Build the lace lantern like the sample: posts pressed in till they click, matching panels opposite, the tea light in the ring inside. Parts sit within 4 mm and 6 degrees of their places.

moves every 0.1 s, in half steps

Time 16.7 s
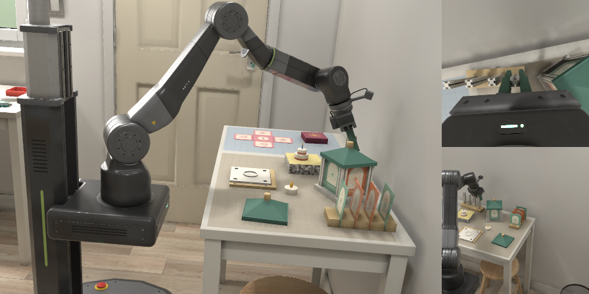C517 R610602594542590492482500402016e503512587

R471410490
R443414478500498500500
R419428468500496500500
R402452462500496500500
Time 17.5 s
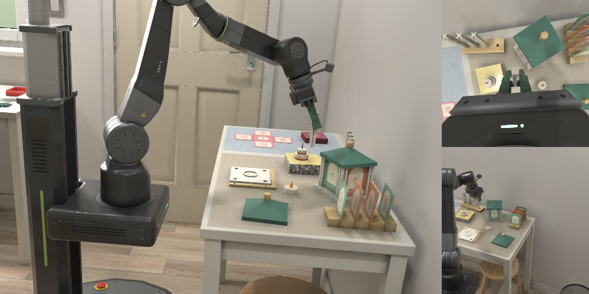C517 R573584580543590495488500401016e468492574

R389520459500494500500
R391530460500494500500
R397540461499494502500
R411558465
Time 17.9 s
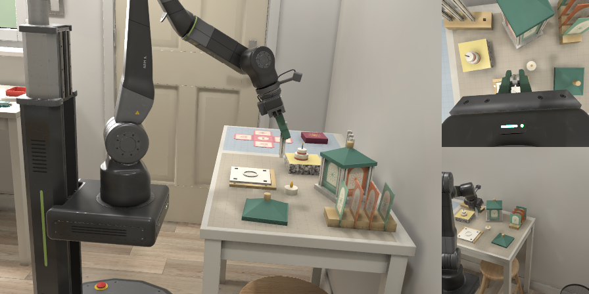C517 R550592571543590496493500400016e450488568

R429572471502498501500
R456568483
R481554493
R496530500
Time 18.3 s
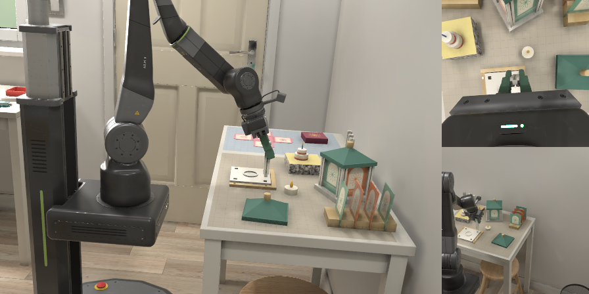C517 R542605568543590497493500400016e450488568

R500510500
hold
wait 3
R502498501
R503500502
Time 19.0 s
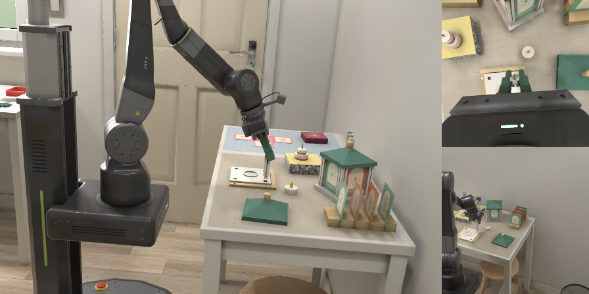C517 R542606568543590497493500400016e452488568

hold
hold
hold
R497504501
R497510501498500499500
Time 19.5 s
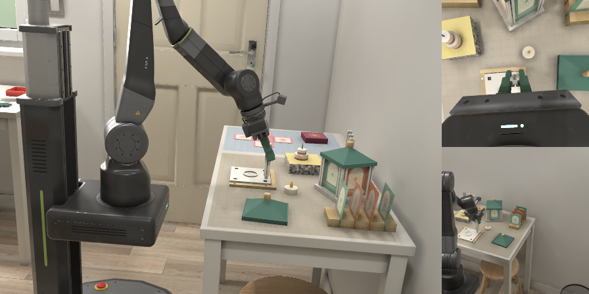C517 R542606568543590497493500400016e452488569

R498518499
R498524499
R500526500
R502522501
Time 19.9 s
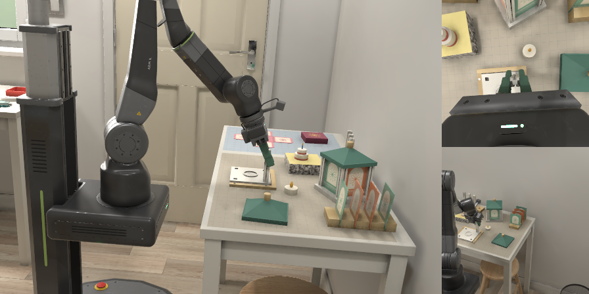C517 R542610568543590497493500400016e456489570

R500518500
R501516498
R501504498
R498494499
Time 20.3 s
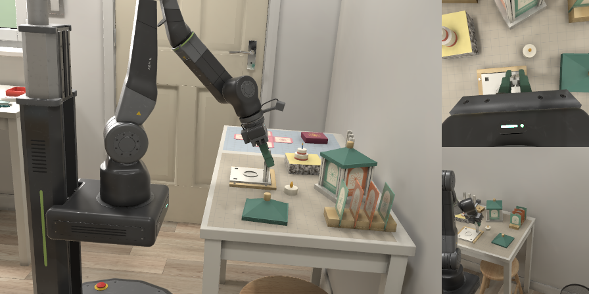C517 R542610568544590497493500400016e456489570

R498492499
hold
hold
hold
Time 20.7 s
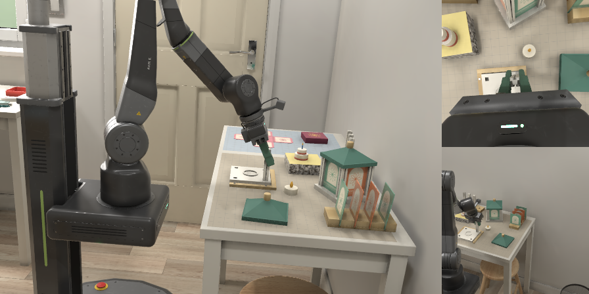C517 R542610568543590496493499400016e455489569

R500502500502500501525
R500504500
hold
R497500501
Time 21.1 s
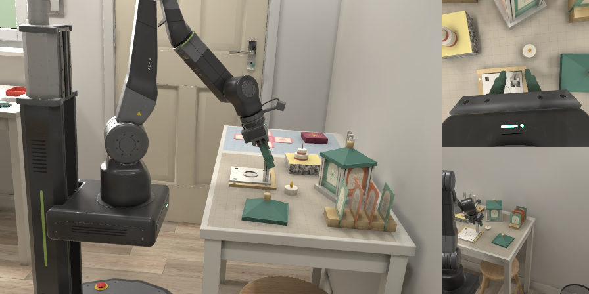C517 R542610568543590497493500400041e456489570

hold
hold
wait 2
R500468500
R504436500500500500491
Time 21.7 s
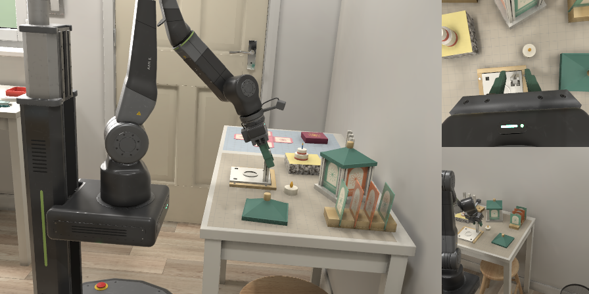C517 R542608568543590497493500400041e454488569

R520412505
R544410512500502500500
R575432522499504502500
R601464530499504502500
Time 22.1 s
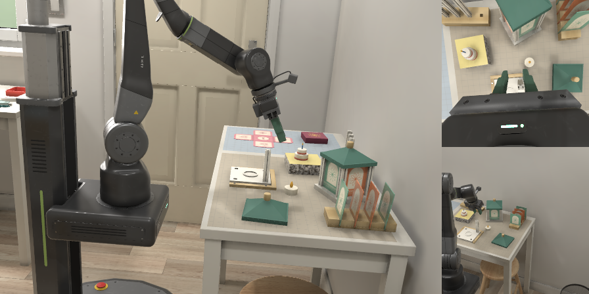C517 R551590571543590496492500400032e449488568

R615490539500504500500
R615504546500506500500
R611510553500506500500
R607510559500506500500
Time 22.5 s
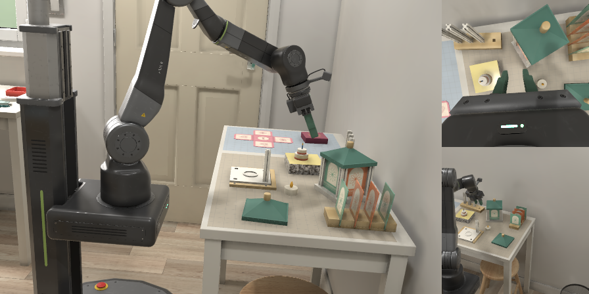C517 R576590581541591494488499401032e472493575

R602510566501506498500
R598510570501506498500
R594508573500506500500
R588506574
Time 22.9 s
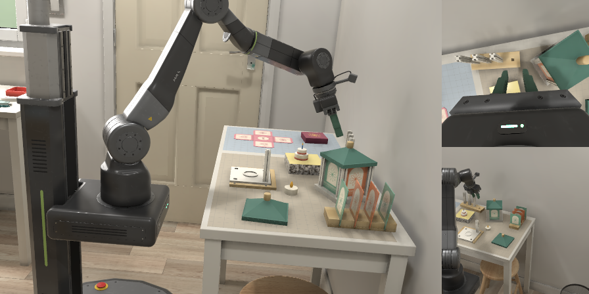C517 R599592596540591492483499401032e491504585

R569506560501502498500
R545504541501502498500
R522500518
R506498506
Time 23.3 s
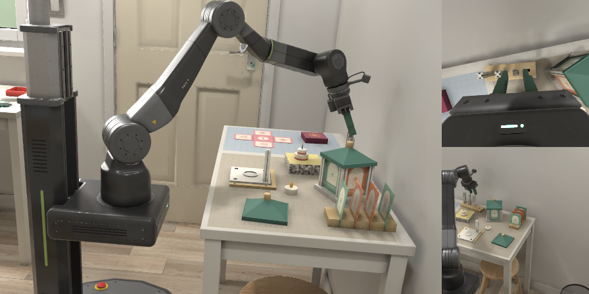C517 R610594606540591492481499402032e501512592

hold
hold
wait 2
R498498496
R496496495
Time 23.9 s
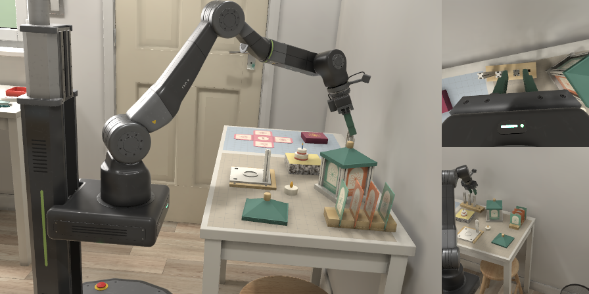C517 R610594606541591492482500402032e501511592

hold
hold
hold
R502522497
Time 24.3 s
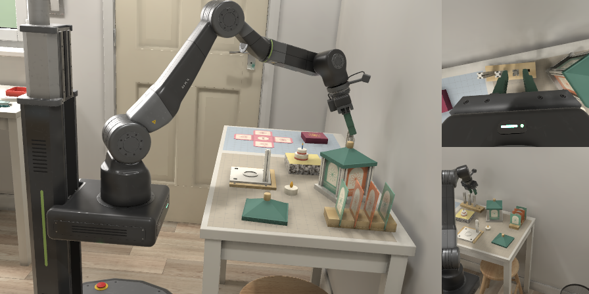C517 R610594606541591492482500402032e500511591

R507542497
R509552496
R508546495
R505542496
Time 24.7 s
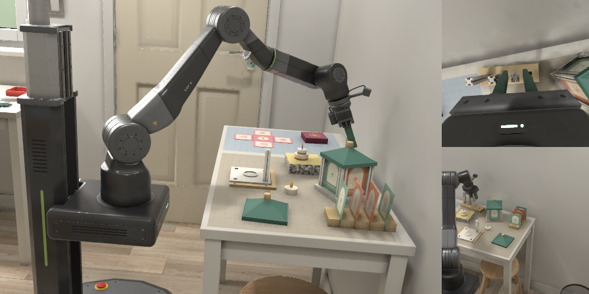C517 R612605605540591492482499402032e505515593

R505534496
R502520497
hold
hold
R498498499500500500469
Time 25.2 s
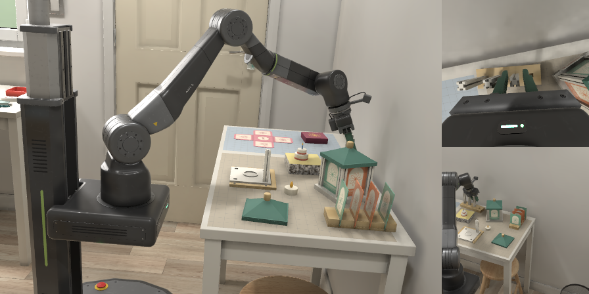C517 R613609605541591492482500402032e507517593

hold
hold
hold
hold
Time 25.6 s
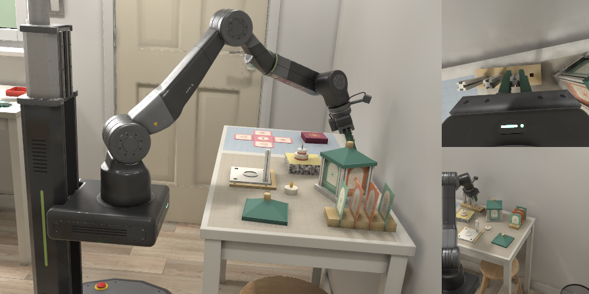C517 R613609605540591492482499402016e507517593

hold
hold
hold
R498472499
R495442497
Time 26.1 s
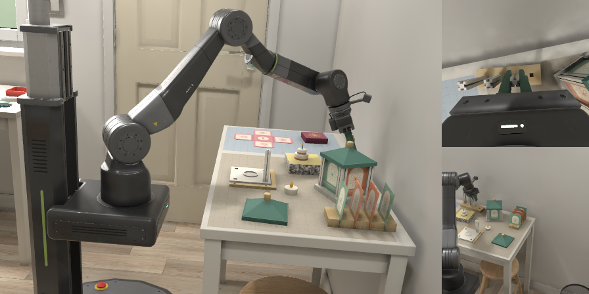C517 R613607605540591492482499402016e506516593

R479414492
R461402484
R430410472
R403432463500498500500
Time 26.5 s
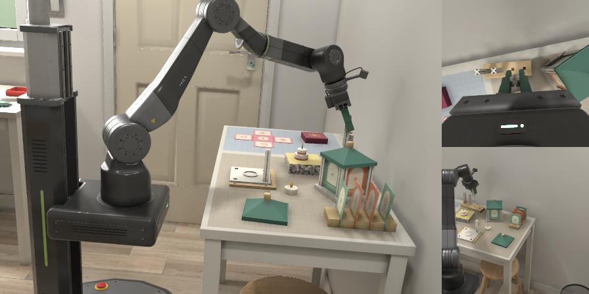C517 R604588602541591492482500402016e494506588

R386458457500496500500
R381480454502494501500
R379496453
R377504452499496502500
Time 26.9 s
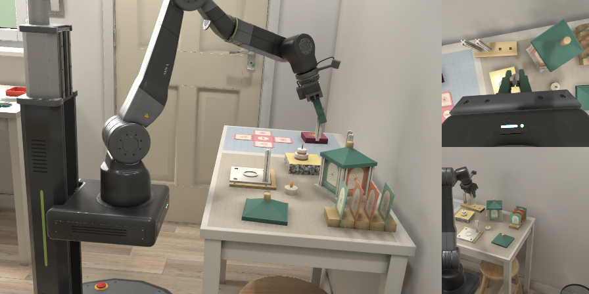C517 R579583592541591494485501401016e471493579

R376508454499494502500
R376510454500494500500
R377512452500496500500
R379514453499496502500
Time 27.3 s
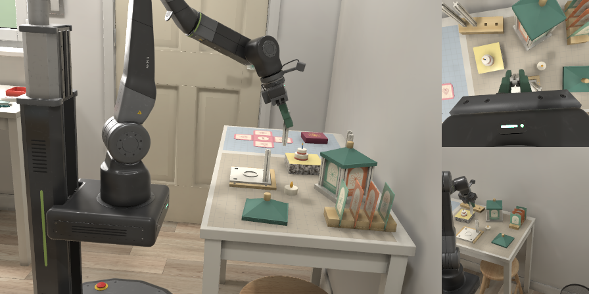C517 R552585582542591496489500401016e448488569

R380524456499496502500
R386536457499496502500
R397556461501496503500
R415572467
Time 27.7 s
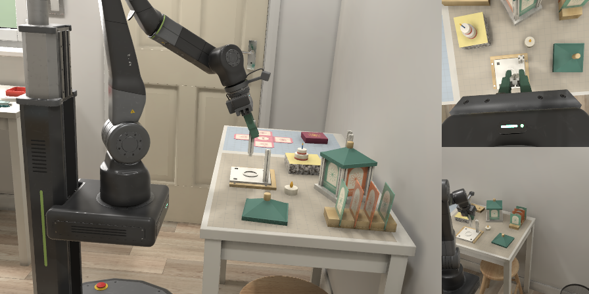C517 R527593573542591497492500400016e429487561

R447572480
R477560491500500500500
R494536499
hold
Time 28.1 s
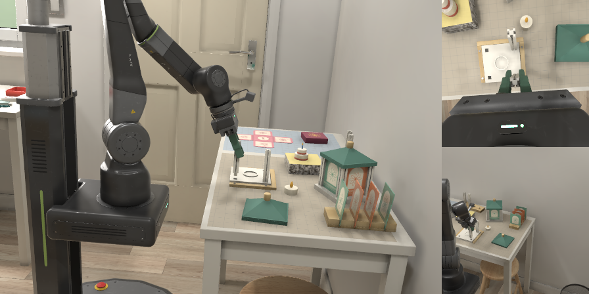C517 R520606570541591497493500400016e432487562

R500500500
hold
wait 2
R502500501
R503500502
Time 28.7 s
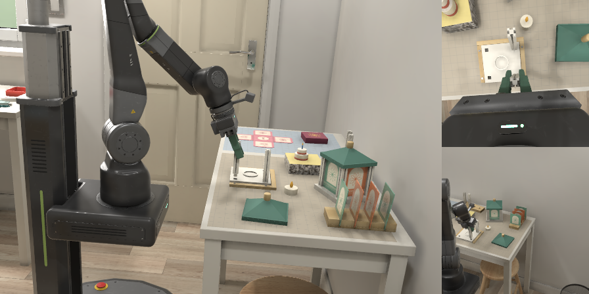C517 R520606570541591497493500400016e432487562

hold
hold
hold
R501504498
R499510497
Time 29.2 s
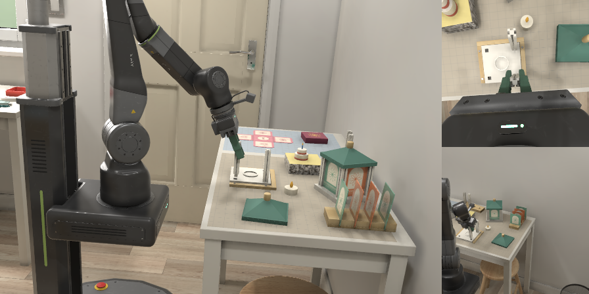C517 R520607570541591497493500400016e433487563

R499520497
R500526500
R502526501
R503522499
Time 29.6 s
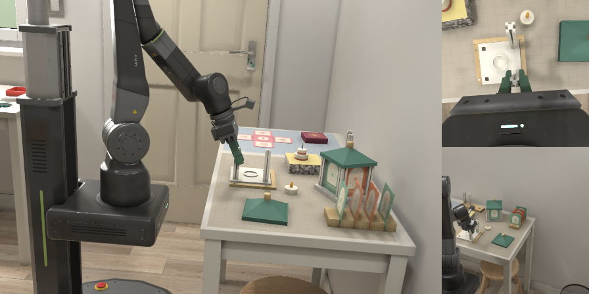C517 R520611570542591497493500400016e438487565

R503518499
R503516499
R501506498
R500496500
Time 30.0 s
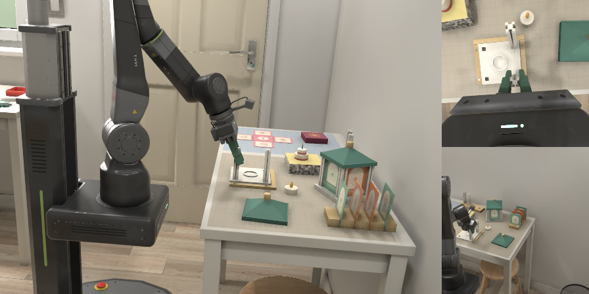C517 R520611570542591497493500400016e438487565

R500492500
hold
hold
hold
R500502500500500500525
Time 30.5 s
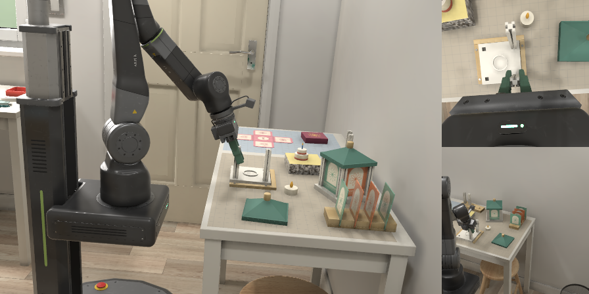C517 R520610570541591497493500400016e437487564

R500504500
hold
hold
hold
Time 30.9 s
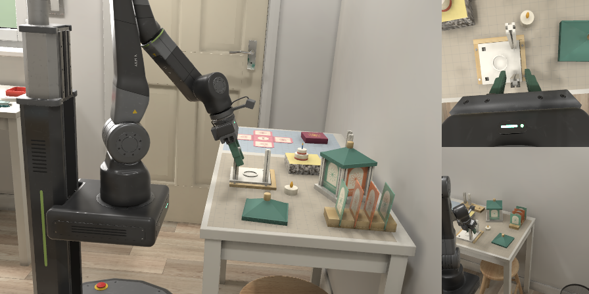C517 R520610570541591497493500400041e438487565

hold
hold
R501468498
R504432500500500500491
R517404510
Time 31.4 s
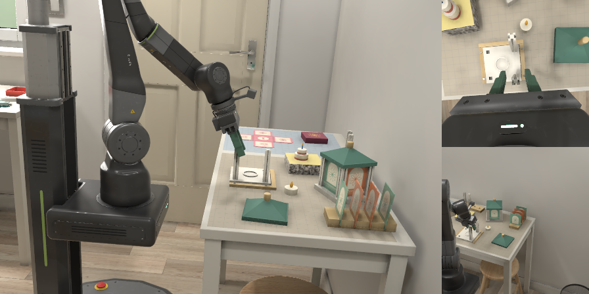C517 R521601570541591497493500400041e430487562

R537396520
R565408535500502500500
R590430545
R606458552500504500500
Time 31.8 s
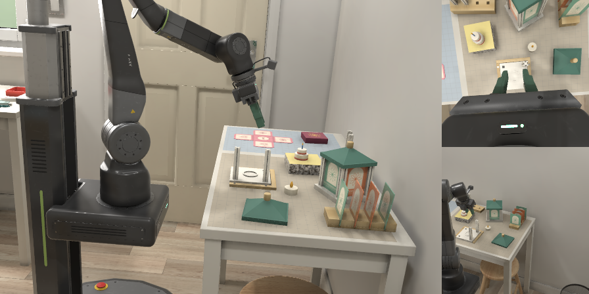C517 R536582578541591497492500400032e430487561

R613476556499506497500
R615490557
R612498558501504498500
R615502557501504498500
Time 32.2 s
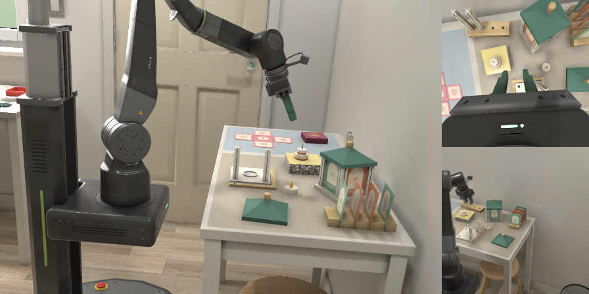C517 R561580591541591495488500401032e453488572

R615504557499504497500
R613504556499506497500
R612504558
R613508556501504498500
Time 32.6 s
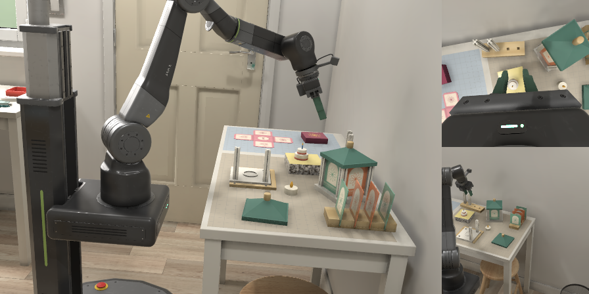C517 R587582604542591493484500401032e476496583

R611514555501504498500
R608524553499504497500
R597534549
R568544534
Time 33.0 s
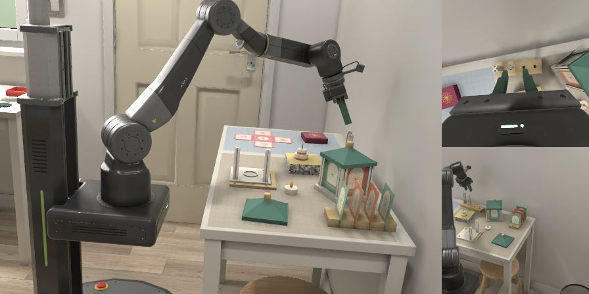C517 R609588615542590491482499402032e497510594

R535544519502500497500
R511524504
R500506500
hold
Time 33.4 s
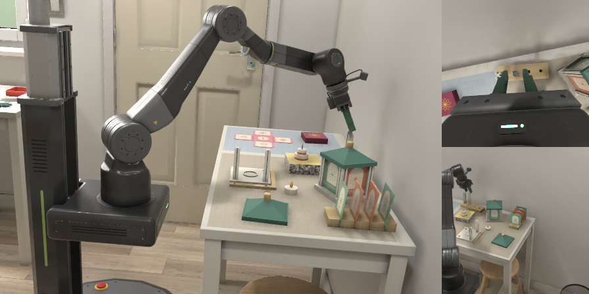C517 R612593617543590492482500402032e502515597

R498498499500500500500
hold
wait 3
R497496498
R495496497
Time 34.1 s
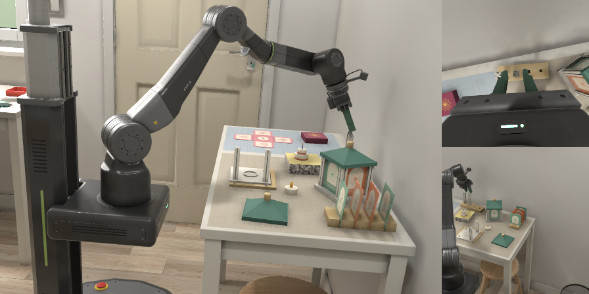C517 R612593617543590492482500402032e502515597

hold
hold
hold
R502520497
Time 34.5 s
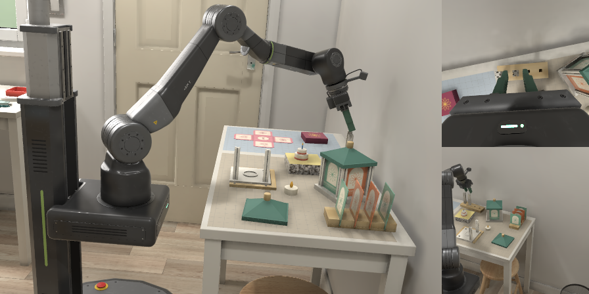C517 R612594617543590492482500402032e502514597

R508542495
R509552496
R507548497
R505542496
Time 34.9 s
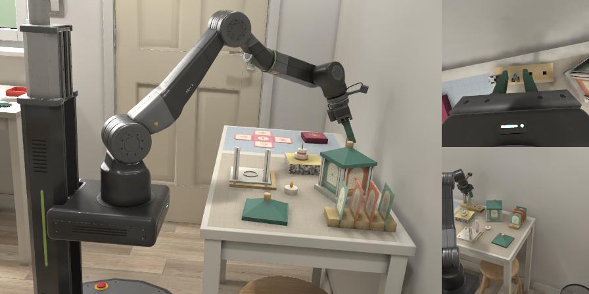C517 R614605616543590492482500402032e506518598

R505536496
R502522497
hold
hold
R498496499500502500469
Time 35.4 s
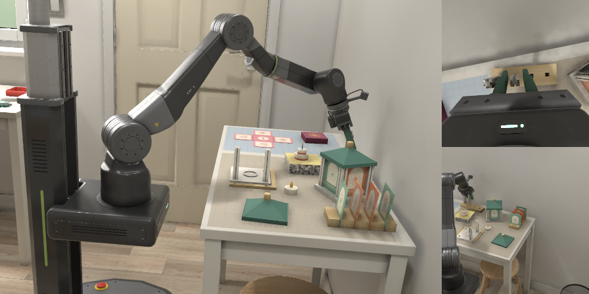C517 R615609616543590492482500402032e508520598

hold
hold
hold
hold
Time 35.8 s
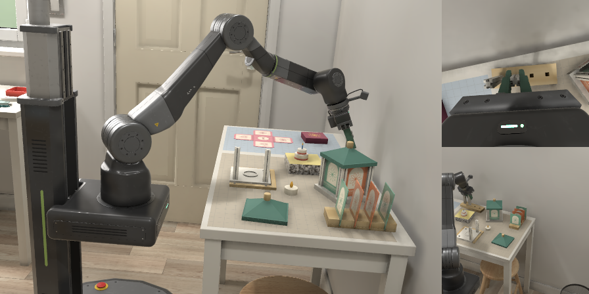C517 R615609616543590491481500402016e508520599

hold
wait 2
R499474497
R495446497
R482416491
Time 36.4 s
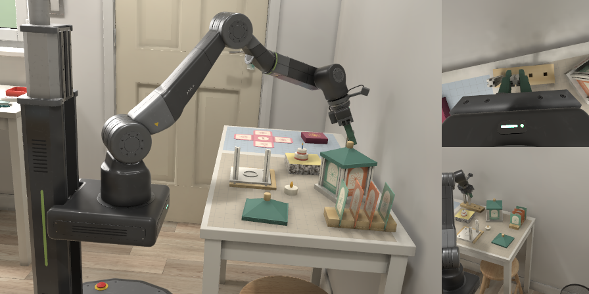C517 R615603616543590491481500402016e506518598

R466402487500498500500
R437406476500496500500
R412424468500496500500
R394444462500496500500
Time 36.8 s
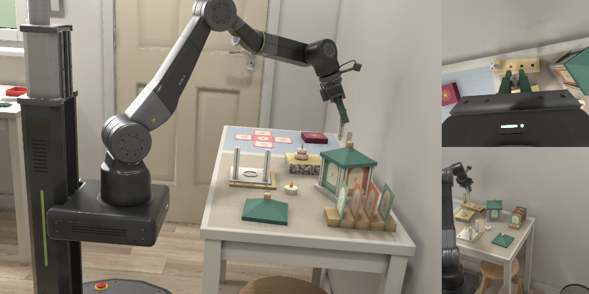C517 R602584611543590493483500401016e492505591

R386466457500494500500
R381482457500494500500
R380494456499494502500
R381504457501494503500
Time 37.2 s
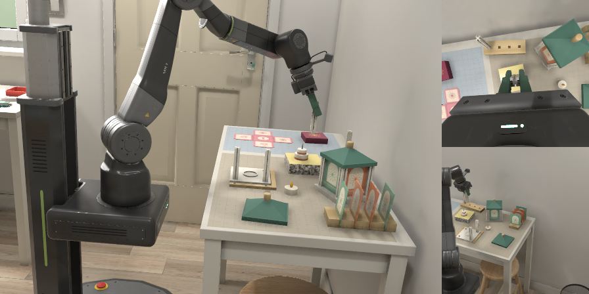C517 R577580602544590494488500401016e469493581

R381516457501494503500
R385532459500494500500
R394550462500496500500
R416574468499498502500
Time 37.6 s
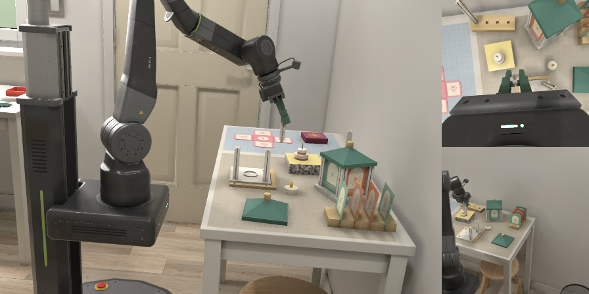C517 R552587593544590497492500400016e451488572

R439592477499498502500
R465586488
R486562496
R497534498
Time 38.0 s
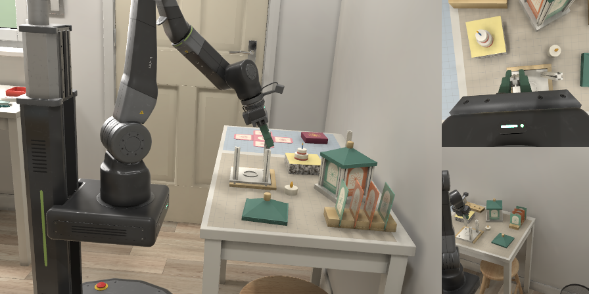C517 R543604590543590497493500400016e454489574

hold
hold
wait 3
R500500500
R502500501
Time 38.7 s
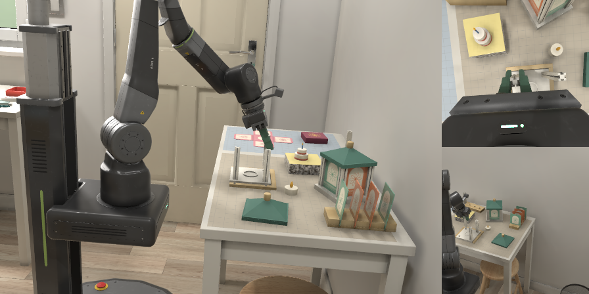C517 R543605590543590497493500400016e455489574

hold
hold
hold
R498504499
R497510501500498500500
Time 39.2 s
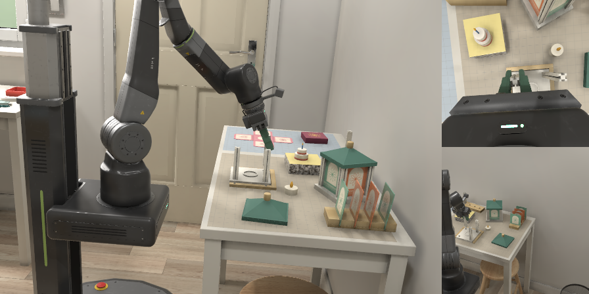C517 R544606590543590497493500400016e455489574

R498518499
R498524499
R500526500
R503522499
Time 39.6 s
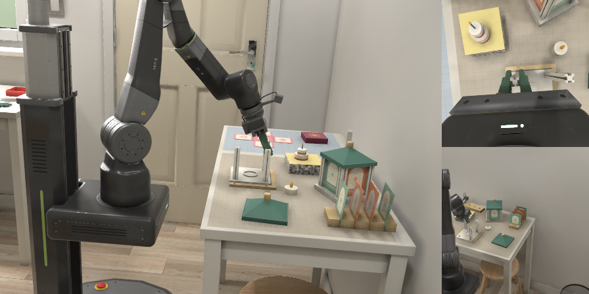C517 R543610590543590497493500400016e459490576

R501516498
hold
R501504498
R498494499
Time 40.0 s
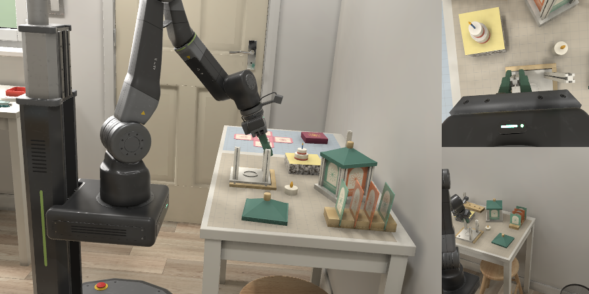C517 R543610590544590497494500400016e459490576

R498492499
hold
hold
hold
R500500500500500500525
